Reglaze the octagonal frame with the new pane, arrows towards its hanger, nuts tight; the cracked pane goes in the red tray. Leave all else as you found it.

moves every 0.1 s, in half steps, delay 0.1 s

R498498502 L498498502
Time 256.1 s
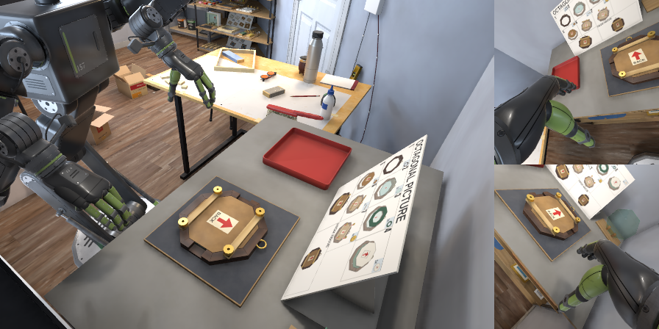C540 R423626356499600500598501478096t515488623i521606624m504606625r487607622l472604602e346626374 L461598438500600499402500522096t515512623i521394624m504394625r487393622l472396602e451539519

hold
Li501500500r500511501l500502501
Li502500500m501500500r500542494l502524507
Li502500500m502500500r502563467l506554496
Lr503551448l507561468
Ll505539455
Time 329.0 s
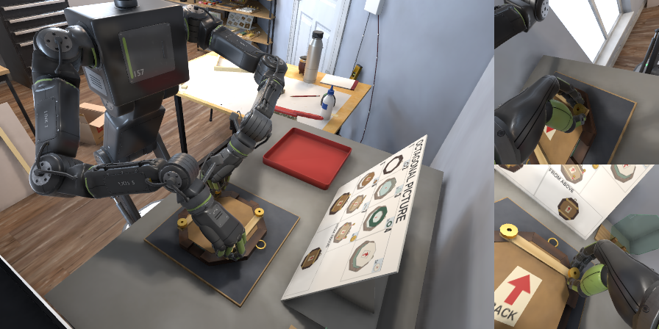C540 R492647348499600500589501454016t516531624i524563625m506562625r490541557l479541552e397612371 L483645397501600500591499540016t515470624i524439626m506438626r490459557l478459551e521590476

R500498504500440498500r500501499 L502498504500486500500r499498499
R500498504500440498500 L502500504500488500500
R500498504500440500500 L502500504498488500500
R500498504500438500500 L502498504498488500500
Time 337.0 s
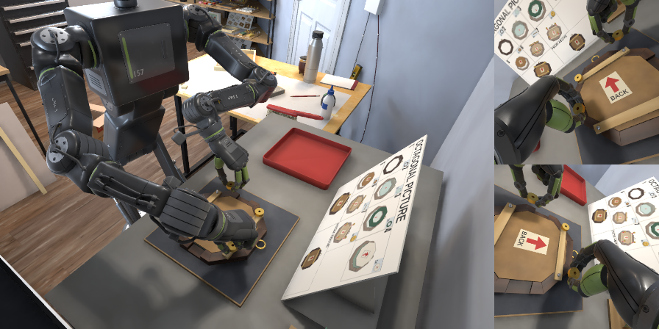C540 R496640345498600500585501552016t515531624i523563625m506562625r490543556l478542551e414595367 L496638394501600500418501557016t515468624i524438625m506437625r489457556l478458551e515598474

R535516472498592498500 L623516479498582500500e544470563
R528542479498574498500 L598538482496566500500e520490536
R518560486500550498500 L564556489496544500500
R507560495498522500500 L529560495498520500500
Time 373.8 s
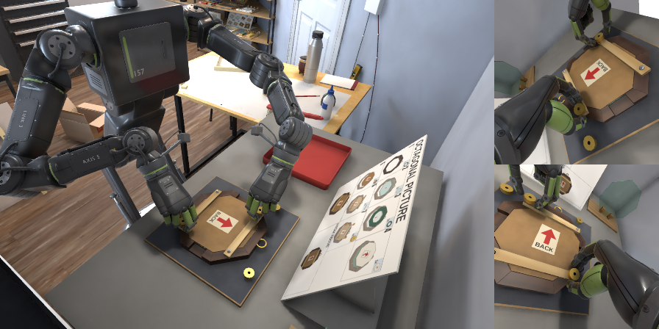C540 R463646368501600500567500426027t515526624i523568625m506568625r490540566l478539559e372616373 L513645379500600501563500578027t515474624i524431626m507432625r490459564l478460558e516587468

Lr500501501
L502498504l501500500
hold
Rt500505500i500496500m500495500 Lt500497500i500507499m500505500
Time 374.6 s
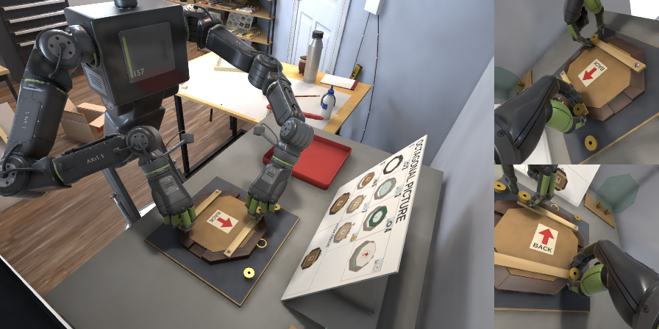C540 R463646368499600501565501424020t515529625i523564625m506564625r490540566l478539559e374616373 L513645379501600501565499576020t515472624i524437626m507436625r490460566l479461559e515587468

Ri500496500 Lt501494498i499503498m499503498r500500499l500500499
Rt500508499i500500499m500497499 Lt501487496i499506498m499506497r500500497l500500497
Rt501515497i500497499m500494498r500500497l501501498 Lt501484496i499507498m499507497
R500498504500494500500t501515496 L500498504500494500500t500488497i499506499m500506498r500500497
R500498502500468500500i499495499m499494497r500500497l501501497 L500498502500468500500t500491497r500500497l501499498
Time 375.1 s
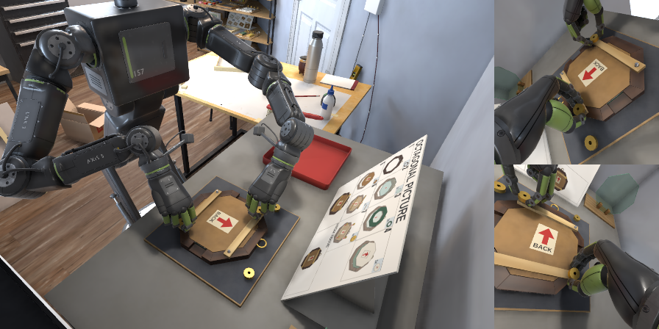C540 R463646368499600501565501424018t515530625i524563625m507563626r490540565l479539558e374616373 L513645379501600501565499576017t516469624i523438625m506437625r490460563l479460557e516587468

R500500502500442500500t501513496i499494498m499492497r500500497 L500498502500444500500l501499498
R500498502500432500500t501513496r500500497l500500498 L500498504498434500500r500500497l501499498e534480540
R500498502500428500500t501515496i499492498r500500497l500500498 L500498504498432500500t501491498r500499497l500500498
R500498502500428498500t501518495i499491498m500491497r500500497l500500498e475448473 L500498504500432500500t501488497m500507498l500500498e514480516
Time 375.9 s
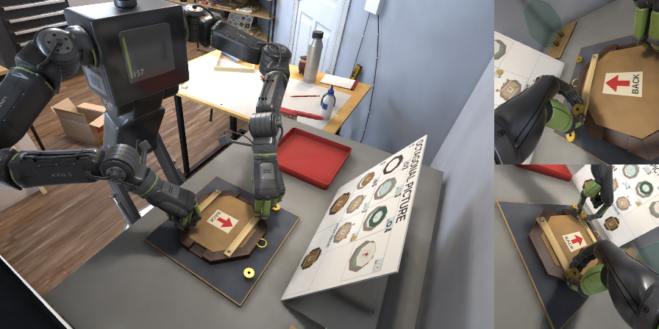C540 R463646368499600500600501509016t516531625i524562625m506561625r490540558l479541553e364597363 L513645379500600500482500598016t514469623i523439625m507437625r490459557l478459552e523581477

R498498502502416500500 L500498502500418500500r500499499
R500500504500408500500t500517494i499491497r499501499l500501499 L500498502500414500500
R500500504500398500500 L500498502500404500500
R500498504500388500500 L500498502500394500500t501488497i499505499m500507497r499499500e437512427
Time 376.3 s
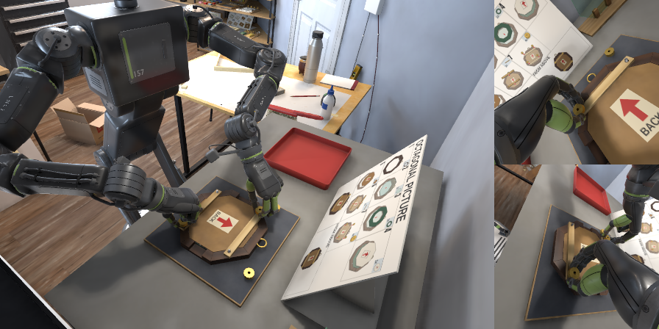C540 R463647368499600500575501566016t516531624i524563625m506561626r490541557l478542551e371595361 L513645378500600500429500570016t515469624i523439625m506437625r490458556l478459551e519583471

R500498504500380500500t499517494r500502499e613494500 L500498502500388500500t501490498m500506498
R500498504500382500500 L500498504500392500500t501488497m500507497
R498498504500404500500e592484508 L498498504502412500500t502485496i499505498
R498498504498432502500 L498498504502436500500i499506498m499508497
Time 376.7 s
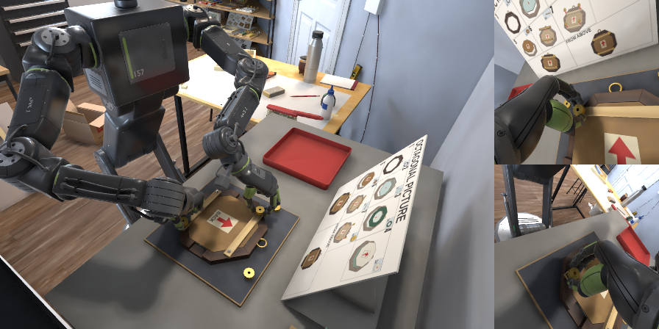C540 R463647368500600501501499600016t515531624i524563625m506561625r490543556l478542551e393595361 L513645378500600499400500499017t514470624i523439625m507437625r489457556l478459551e504586456

R498498502498464502500 L498498504500464500500t503485495
R498498502498486500500 Lt503488496i499505498m499507497
Lt503487496i499506498m500508497
L498498504t502491498i500504499m500506498
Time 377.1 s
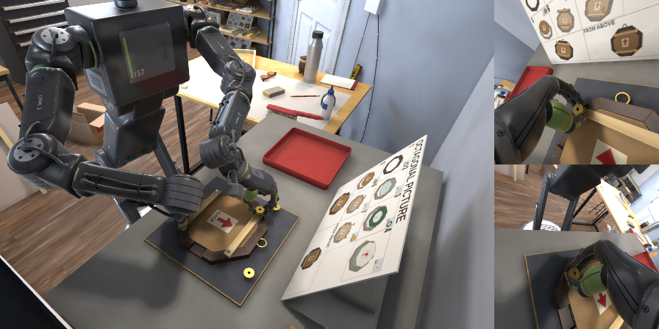C540 R463647368499600500477500597016t515531624i524562625m506561626r490543556l478542551e401593362 L513645378500600500403500477016t515469624i523439625m506437625r489457556l478459551e495586449

Lt501491498
Rt500514496i499493498m500493497 L498498504500500500500t501493498i499504499m500505498
Rt500505499i499497499m500497499 Lt500497499i499502499m500502499
R500496502t500499500i500501500m500501500 Lt500501500i499499500m500499500
R500496502500508500500t500497500i500503500m500503500 L500496504500508500500t500503500i500497500m500497500
R500496502500520500500t500496500i500505500m500505500 L499496506500520500500t500504500i500497500m500497500
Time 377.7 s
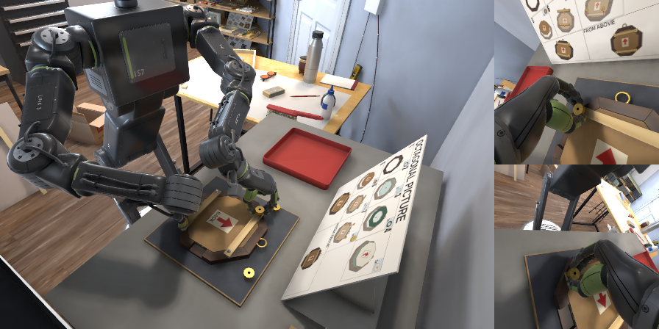C540 R463646368499600500478500598019t515529624i524564625m506563626r490543556l478542551e401593362 L513645379500600500403500477019t515471624i523437625m506435625r489457556l478459551e495586449

R500496504500554500500 L499494506500550500500t500503500
R500494504500588500500i500501500 L499494506500584500500t500501500e580492561
R500494504500610500500i500500501m500502500r500498504l501498502 L501494506500602500500
R500494504500616500500i500500501l500499503e394498495 L499496506500608500500i500499500m500499500r500501502l500501501e578484575
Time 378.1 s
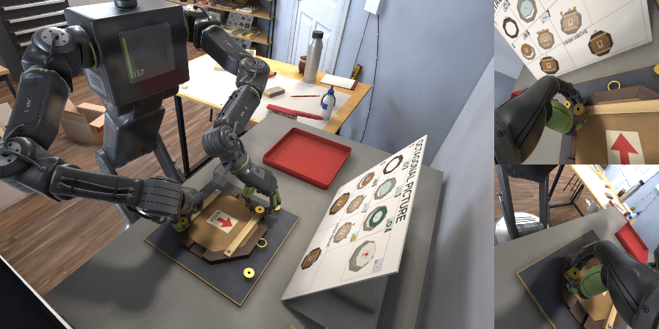C540 R463646368499600500515500599027t515526624i524568625m506567626r490543556l478542551e392595360 L513645379501600501401501513025t515474624i523435625m506433625r489457556l478459551e505585457

R500496504500610498500i500501500r500498507l501498506 L500496504498602502500t500501500i500498500r500502503
R500496504500602498500l500499504 L502496504498596502500i500498500r500501503l501502505
R500498504500596498500r500500503 L502498502500590502500i500498500r500501506l500500504e535492550
R500498504500588498500r500500502l500500502 L502498502500584502500l501501503e525478531
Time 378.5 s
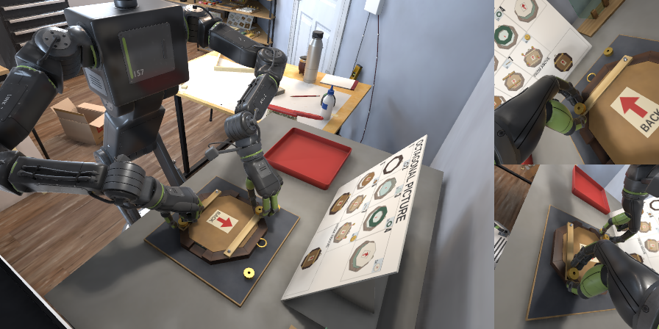C540 R463646368498600500587501550028t515526624i524568625m506568626r490541563l478540557e371593360 L513644379501600501443500582027t515474624i524433625m506432625r490459559l478460554e520583471

R500498504500584498500r500500502e468524517 L502498502498580502500r500501505l500500502
R502496504500580498500r500500502e483554526 L502496502498574500500r500500502
R501498506500574500500r500500502l501500501e498572534 L502496502498568500500t500500501r500500502l500500502
R500498504498572500500e514580540 L504496500498566502500
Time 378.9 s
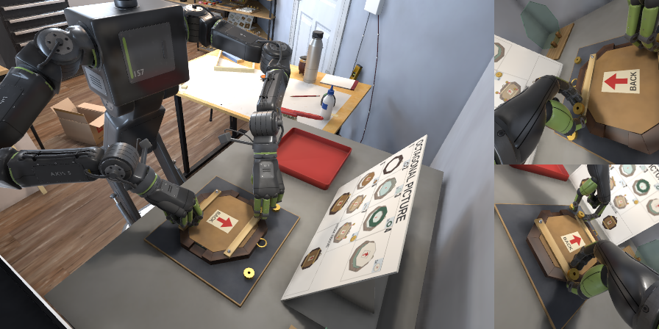C540 R463646368500600501600501492028t515525624i524568625m506568626r490541565l478540558e363597364 L513645379501600501497499600027t515474624i524432625m506432625r490459565l478460557e524579477

R500500502498574500500 L504498500500568502500l501500502
R500500502500576502500l500499501e537560530 L500500502500570500500
R500500502500578502500 L498500502498572500500
R500502504500566502500 L498502502498564500500
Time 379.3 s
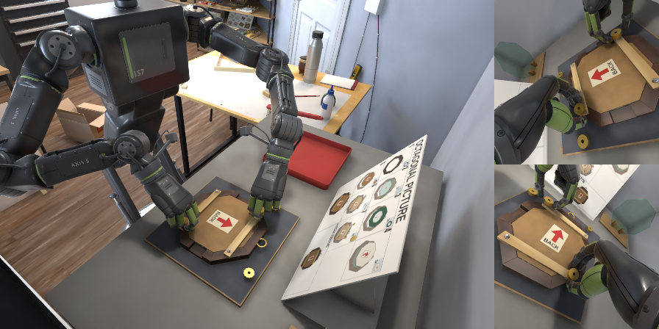C540 R463646368500600501581501442028t515525624i524568625m506568626r490541566l479539559e367611371 L513645379500600501546499589027t515474625i524432625m506432625r490459566l479461559e521584474

R500500504500538500500 L498500504500536500500
hold
hold
hold
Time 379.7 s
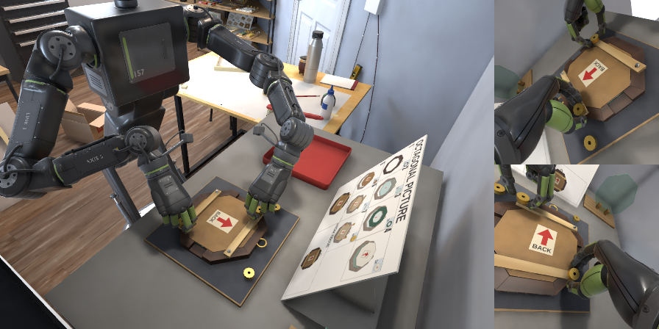C540 R463646368500600501565500424028t515525624i524568625m506568626r490540566l479539560e373617374 L513645379500600501564499576027t515474625i524432625m506432625r490459566l479461559e516586468

hold
hold
L502500502
hold
L500498502
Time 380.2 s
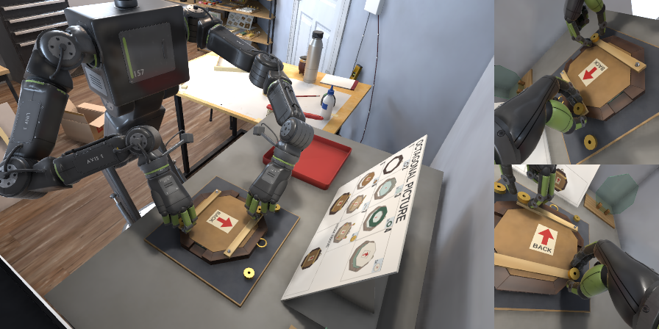C540 R463646368500600501565501424028t515525624i524568625m506568626r490540566l479539560e373617374 L513646379500600501564499577027t515474625i524432625m506432625r490459566l479461559e516586468

hold
hold
Rt500504500i500497500m500496500 Lt500495500i500502500m500504500
Rt500505500i500495500m500494500 Lt500494500i500504500m500505500
Rt500505500m500494500 Lt500494500m500505500
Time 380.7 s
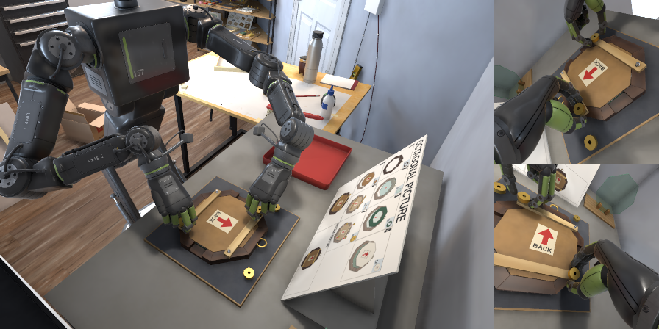C540 R463646368500600501565501424027t515526624i524568625m506568626r490540566l479539560e373617374 L513646379500600501564499577026t515473625i524432625m506433625r490459566l479461559e516586468

R500498502t500505500i500495500m500494500 Lt500499500i500504501m500505500
Rt500499500i500495500m500499499 Li500504500m500501499
Rt500499500i500495500 Lt500497499i500501500m500502499
Rt500505498i499499499m500496498 Lt501490498i500502499m500504499
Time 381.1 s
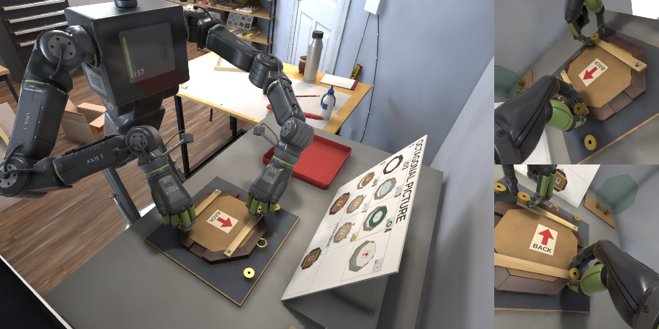C540 R463646368500600501565501424019t515529625i524562626m506563626r490540566l479539560e373617374 L513645379500600501564499577020t515471625i524436626m507437626r490459566l479461559e516586468

Rt501513497i499497499m500493498r500500498l500501498 Lt502484495i499505498m499507498r500500497l500500498
R500498504498498502500t501516496i499496498m500492498r500500497l501500497 Lt502482495i499507498m499508497
R498498502498476502500i499495498l501501497 L498498504498478500500r500500497l501500497
R498500502500448500500i499494498m500492497r500500497l501501497 L498498504498452500500i499508498m500508497r500500497
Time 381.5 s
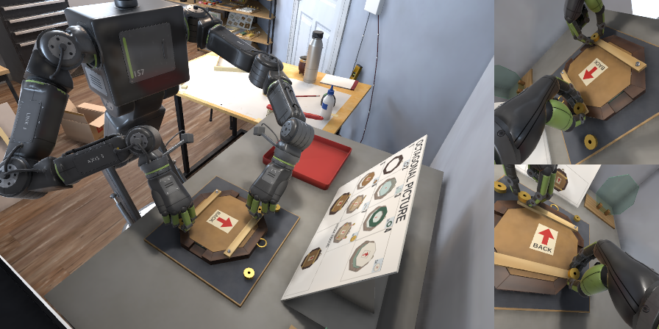C540 R463646368499600500567501426017t515530624i524561625m506563626r490540564l479539557e374617374 L513646379500600501563499578016t515469625i524436625m506438625r490459563l478460557e516586468

R498500502500434500500t500515496r500500497 L498498504500436500500t502483495l501499498e532478540
R498498502500430500500t500516495i499493498m499491496l500500498 L498498502500434500500t502482494i499509497m500509496r500500497l500500498
R500498502502430500500t500518494i498492497m499490496r500500497l500500498e473450473 L498498502500434500500l500500498
R500500502502428498500l500500498e482432464 L496498502500434502500i498508497r500499497l500500498e507490509
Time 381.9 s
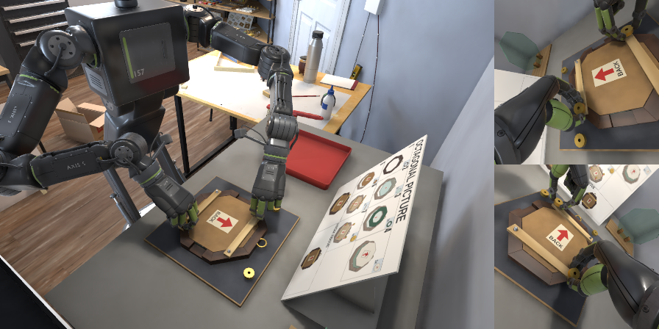C540 R463646368499600500594501465016t516531624i524562625m506562626r490540561l479540555e366610370 L513646379501600501522499597016t514468625i524437625m506438625r490460560l479460555e522582475

R500498502502424498500r500501497l500501498e492424461 L496498502500430502500l500499498e500512504
R498498502500424500500l500501498e507438469 L498498502500428502500
R498498500500422500500 L498498502498424500500t504481494r500499498l500499498
R500498500500416500500i499492498r500501498l500501499 L498496502498418500500
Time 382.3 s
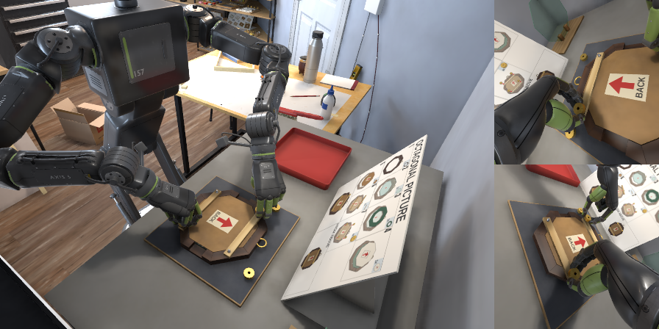C540 R463646368499600500599501512016t516531624i523561625m506562626r490541558l479541552e364596363 L513645379500600501479499598016t513469624i523437625m506438625r490459558l478459553e523581476

R500500502502410500500 L498498500500414500500
R500500502502400500500 L500498500502404500500r500499499
R500500502500388500500t499518494r499501499 L500498500502396500500e439512427
R500500502500382500500 L500498500500388500500
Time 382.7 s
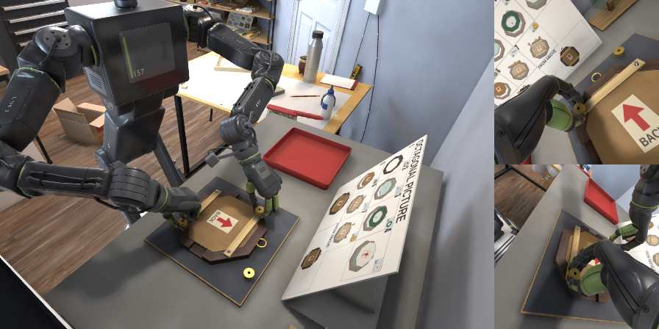C540 R462646368499600500563501577016t516531624i524562625m506562626r490542556l478542551e375596361 L513645379500600500419500558016t514469625i523437625m506438625r490458556l478459551e517584469

R502500502500382500500e614484502 L500496500500388500500
R500498504500400502500 L500496502502404500500
R500498504500424502500 L500498504502428500500
R500498504500456502500 L497498506502460500500
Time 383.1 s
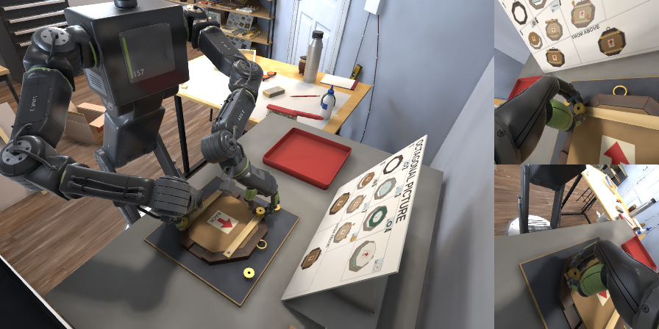C540 R463646368500600500491500600016t515531624i524561625m506562626r490543556l478542551e396594361 L513645378500600500401500489016t514469625i523437625m506438625r490457556l478459551e500586453

L497496508502484500500
hold
Rt498518494 L499498506500498500500
hold
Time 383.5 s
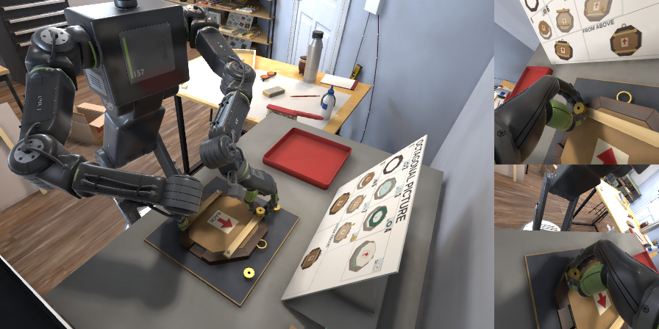C540 R463646368499600500478499597016t515531624i524561625m506562626r490543556l478542551e401594362 L513645378500600500403500477016t515468625i523437625m506438625r490457556l478459551e495586449

Rt499516495i499493498m500491497 Lt502483495i499508498m500507498
Rt500507498i500497499m500496499 L500496504500502500500t501493498i500504499m500503499
R500498502498502500500t501500500i500501500m500501500 Lt500501500i500499500m500499500
R500498502498508500500t501498500i500503500m500502500 L500496504500508500500t500503500i500498500m500498500
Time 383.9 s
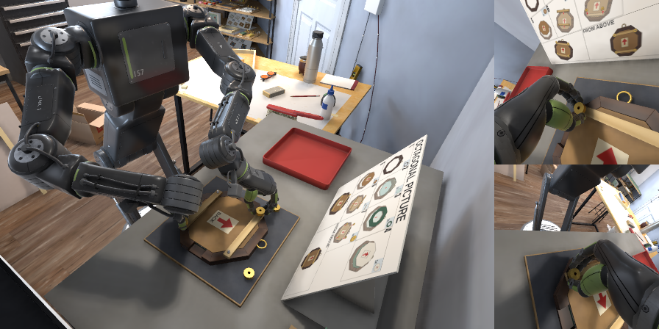C540 R463646368499600500478500598017t515530624i524561625m506563626r490543556l478542551e401594362 L513645378500600500403500477017t515469625i524436625m506438626r490457556l478459551e495586449

R500498502500518500500t501496500i500505500m500504500 L500496502500518500500t500504500i499496500m500496500
R500496502500548500500t500495500i500506500m500505499r500498502l500499501 L502496500500546500500t500504500i500496500m500496500e545494531
R500494502500588500500t500497500r500498506l501498505e425504488 L502494500500582500500t500504500i500498500r500500501l500500501
R500494502500610500500r500500505l500499504 L502494504500604500500i500501500r500500503l500500502
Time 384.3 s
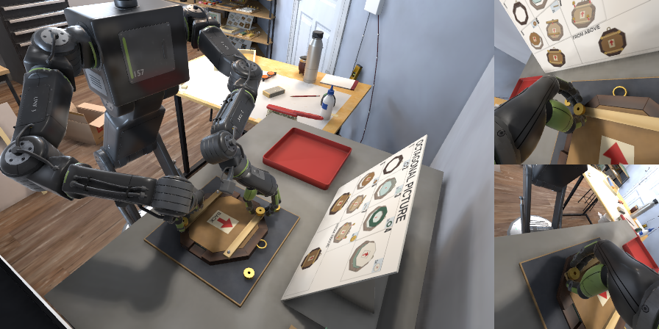C540 R463646368499600500495500600025t515526624i524566625m506567626r490542556l478542551e397594361 L513645378500600500400500494025t515473625i523432625m506434625r490457556l478459551e500586452

R500494502500616498500r500500503l501498504 L497494506500608500500i500501500m500499500r500501504l500501503
R500496504498610498500r500500502l501498503 L499498506500604500500r500503504l501502506e563490569
R498496504500604498500m500499500r500500502l501499503 L500498504498596502500i500499500r500502504
R500496502500596498500r500500502 L500496502498590502500r500502504l500500503
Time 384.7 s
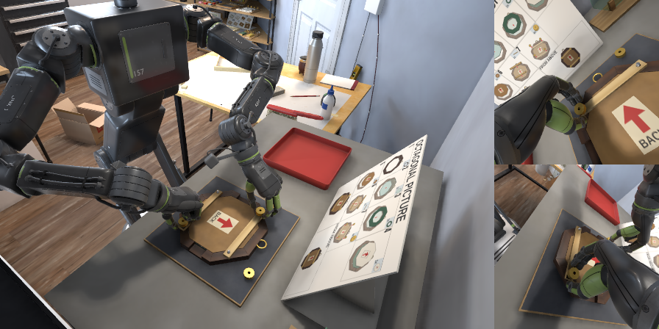C540 R463646368498600499576502565029t515525624i524568625m506569625r490541562l479538557e376595360 L513645378501600501430500571028t515475625i523433625m506432626r490459561l478460556e516584467

R500496502500588498500r500500502 L500498502500584502500r500500502l500500502e526482535
R501496506500582498500r500500502l500500501e466516512 L502498502500578502500r500500502
R501498506500578498500r500500502l500500501e482546522 L502496502498574502500r500500502
R502498504500574498500e497566532 L502496502498570502500l501500501
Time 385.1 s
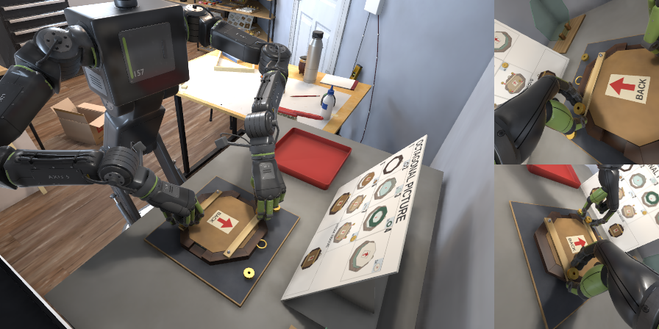C540 R463646368499600500600501507028t515525624i524568625m506568625r490541565l479539559e364594362 L513645378501600502483499599028t515475625i523432625m506432626r490460564l478461559e523581475

R500498502500574500500r500499501e509568533 L502496500498566500500r500500502
R498498502498574502500 L502498500498566500500
R500500502498576502500 L500500502500572500500
R502502502500578500500 L500502504500574500500
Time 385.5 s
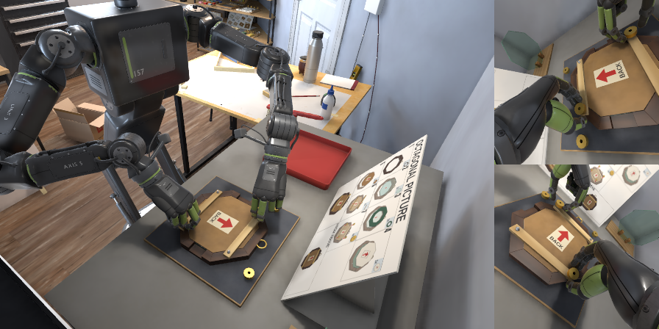C540 R463645368499600500589501454028t515525624i524568625m506568625r490540566l479539559e365607368 L514645378501600501533499594028t515475625i523432625m506432626r490460566l479461559e522583475

R500502504500570500500 L498500502498568500500
R500500504498542502500 L498498502498540500500
L498498504500514500500
hold
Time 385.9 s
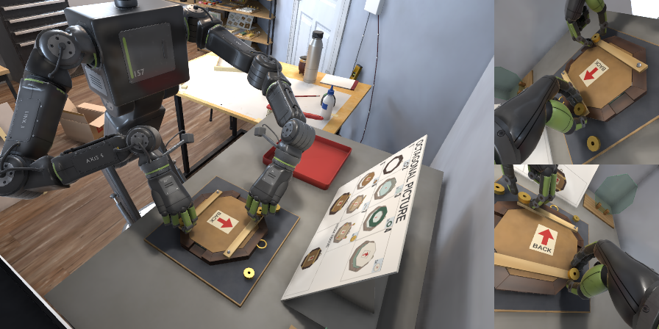C540 R463646368500600500564500423028t515525624i524568625m506568625r490540566l479539559e373615372 L513645378500600500566500575028t515475625i523432625m506432626r490460566l479461559e515587466

hold
hold
Rt500503500i500498500m500498500 Lt500496500i500502500m500503500
Rt500505500i500495500m500496500 Lt500494500i500505500m500506500
Rt500505500m500496500 Lt500494500
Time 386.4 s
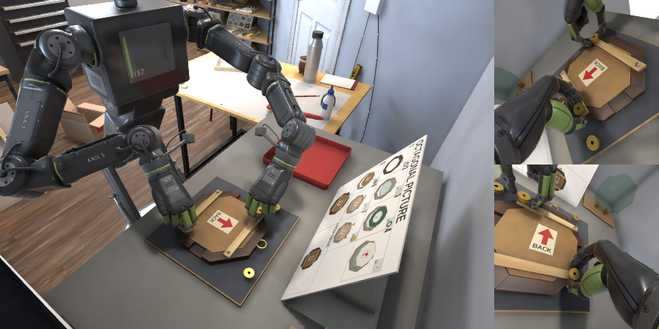C540 R463646368499600500564500423028t515525624i524568625m506568625r490540566l479539559e374615372 L513645378500600501566499575028t515475625i523432625m506432626r490460566l479461559e514586466

Rt500505500i500495500m500495500 Lt500495500i500505500m500506500
Rt500499500i500495500m500496500 Lt500498499i500501500m500502499
Rt500499500i499500500m500495500 Lt501491497i500503499m500504498r500499498l500500499
Rt500506498i499498499m500499499 Lt501485495i499506498m499507497r500500497l500500497
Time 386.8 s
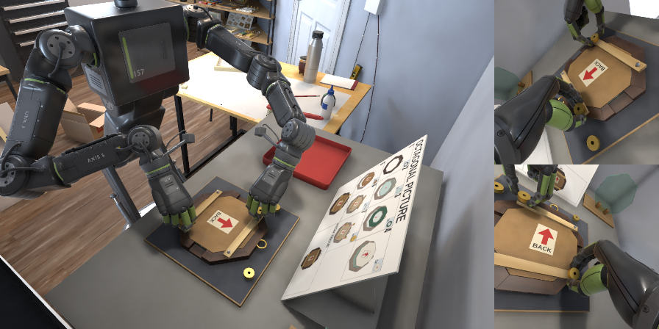C540 R463646368499600500564500423019t515529625i524563626m506563625r490540566l479539559e374615372 L513645378500600501566499575019t515471625i524436626m506437626r490460566l479461559e514586466

Rt501514496i499496498m500497498r500501498l500501498 Lt502482494i499508497m499508496
Rt501517495i499494498m500496497r500500497l501500497 Lr500500497
R498498502500480500500t501513497r500500497l501501497 L500496504500480500500i499508498m500508497r500500497l501499498
R498498502500450500500m500495498r500500497l501501497 L498496504500452500500t502484495r500500497l501499498
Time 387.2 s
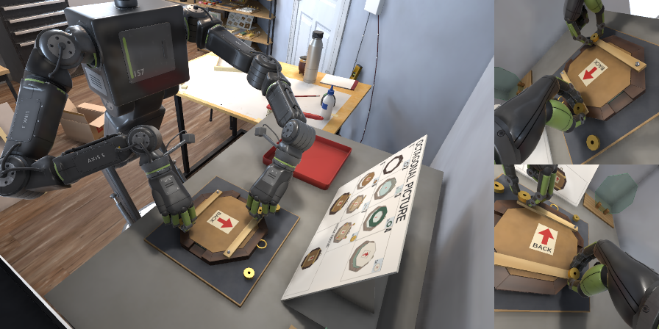C540 R463646368499600500564500423017t515531624i524563625m506562625r490541564l478539558e374615372 L513646378500600501566499575016t515468624i524436625m506438625r490460563l479461557e515587466

R498498502500434500500r500500497 L498496504500438500500r500500497l500499498e535484544
R498498502502430500500t501514496i499493498m500494498r500500497l500500498 L498498504498434500500
R500498502502430500500t501515495i499492498m500493498r500500497l500500498e472452477 L498498504498434500500i498508497r500500497l500500498
R500498504500428498500t501516495i499491498l500500498e481436470 L498498504500432500500e511486513
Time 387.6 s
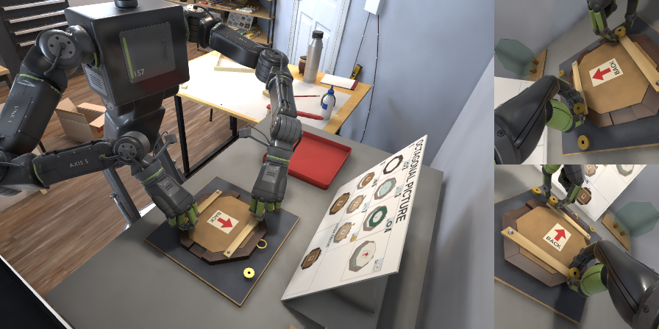C540 R463646368499600500590501456017t516531624i523563625m506562625r490540561l479540555e366608369 L514646378501600501531499595016t514468624i524437625m506438625r491460560l479459554e521584474

R500498504500426498500m500493497r500501497l500501498e492428465 L498498504500432502500r500499498l500499498e502508504
R500498504502424500500l500501498e507434469 L498498504500428502500
R500498502502422500500e520456478 L498498502500424500500
R500498502500418500500 L498496502500420500500r499499499l500499499
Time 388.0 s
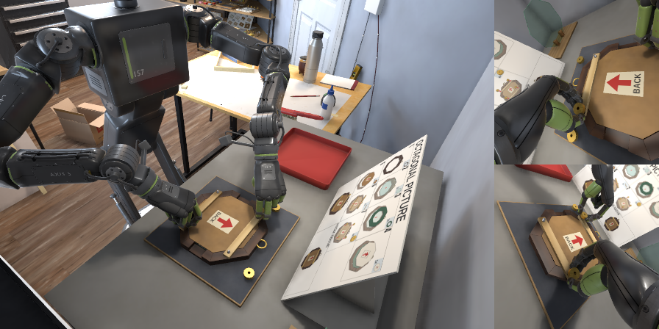C540 R463646368499600500600501510016t516531624i524562625m506562625r490541557l478541552e364594362 L513645378500600500481500598016t514468624i523437625m506438625r491459557l478459552e523582476

R500498504500414498500t500516495r500501499l500501499 L498496502500418500500
R500498504500404500500 L500498502500410500500
R500498504500390500500 L500498500502396500500t504484495r500498499
R500498504500382500500r500501499 L500498500502388500500
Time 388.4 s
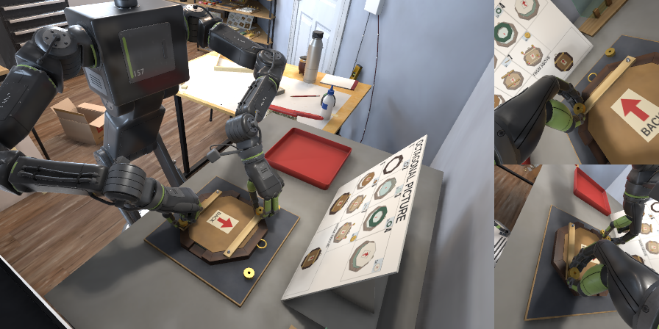C540 R463646368499600500574501567016t516531624i524562625m506562625r490542556l478542551e374593360 L513645378500600500428500570016t514468624i523437625m506438625r490459556l478458551e518584469

R500500502500380500500 L500496502502386498500e411506414
R500498502500394500500 L500496504502400498500
R500498502500420502500e577486510 L500496504502424498500
R500498504498452502500 L497496506502452500500
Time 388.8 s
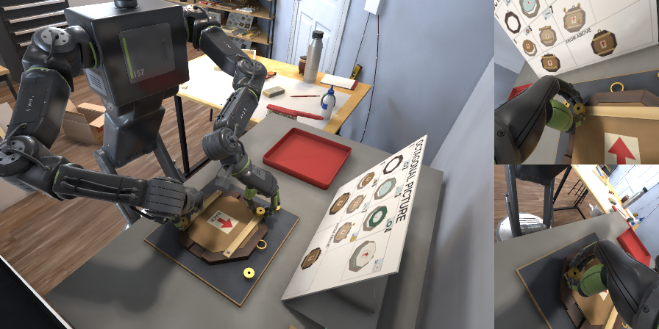C540 R463646368500600501500499600016t515531624i524562625m506562625r490543556l478542551e395594361 L513645378500600500400500499016t515469624i523437625m506439625r490457556l478458551e501587454

R498498504498480502500 L499496506500478500500
hold
hold
R498498502498502500500t501512496i499494498m500495498 L499496506500502500500t501487497i499506499m500505498
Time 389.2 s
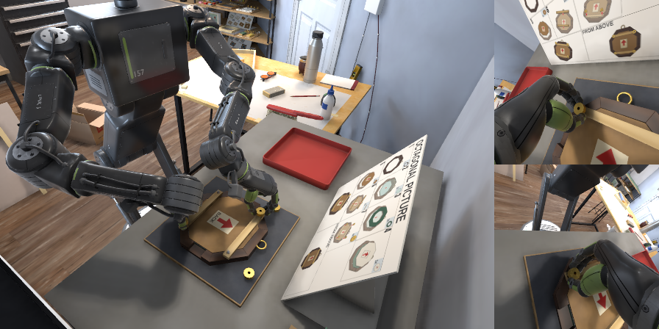C540 R463646368499600500478499598016t515531624i524562625m506562625r490543556l478542551e401592361 L513645378500600500403500477016t515469624i523437625m506439625r490457556l478458551e494586449

R498496502498506500500t500504499i500498499m500498499 L500496504500506500500t500496499i500502499m500502499
R500496502500512500500t500499500i500501500m500501500 L500496504500512500500t500501500i500499500m500499500
R500496502500524500500t500497500i500503500m500503500 L500496502500524500500t500503500i500497500m500497500
R500496502498560500500t500495500i500505500m500504500 L500494500500556500500t500504500i500496500m500496500
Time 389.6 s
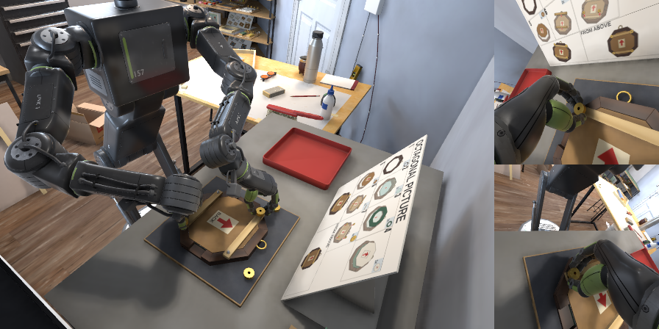C540 R463646368499600500482500598018t515530624i524563625m506563625r490543556l478542551e400592361 L513645378500600500402500482018t516470624i524436625m506438625r490457556l478458551e496586450

R500494504498596500500m500503500 L502492502500590500500e580494559
R500494504500614498500i500503500r500499502l500499501 L500494504500606500500i500501500m500498500e585488571
R500494504500616498500r500497503l501497503 L499496506500608500500i500501500m500497500r500501502l500500502
R500496504500608498500i499501500m500501500r500498506l500499504e407488500 L497498506500602502500l500500503
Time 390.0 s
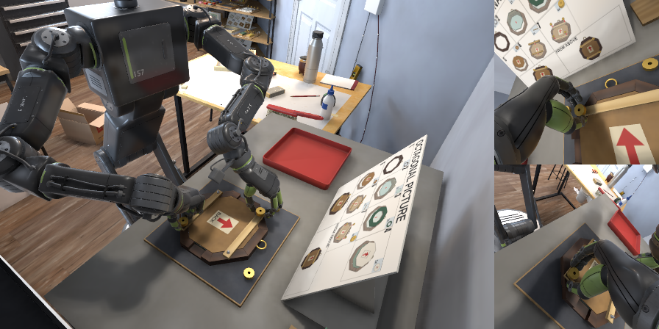C540 R463646368498600499542501591027t515526624i524568625m506567625r490542556l478542551e384594360 L514644377501600500408501538026t516474624i524432625m506434625r490457556l478458551e511585461

R500496502500602498500r500499504l501498504 L500498504500594502500i500499500r500502506l500502503
R500498502500594498500r500500503l501499505 L502498502498588502500t499501500r500501503l501503505e533488546
R500498504500586498500r500501504e457500507 L502498502498580502500i500499500r500503504e523480529
R501498506500580498500l500500504e472526515 L502498502500576502500r500502503l501501503
